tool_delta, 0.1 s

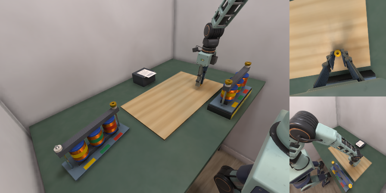R 286 422 713, -7 100 7, 70 0 72, 26. Base. Camera 1276, -5 57 82, 100 9 0

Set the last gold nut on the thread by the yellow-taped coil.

R506487461500500498490 B500500500
